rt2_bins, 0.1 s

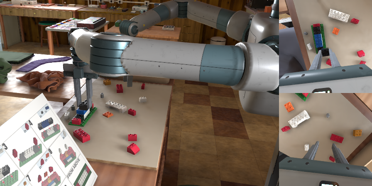R 625 -231 80, 1 0 -100, 55 -84 0, 58. L 701 93 97, -1 -1 -100, -100 -9 1, 30. Base. Camera 254 974 580, 23 -89 -41, -96 -26 3

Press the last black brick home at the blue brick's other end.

0 121 113 125 128 128 111 139 129 128 125 128 128 128 255 128 128 128
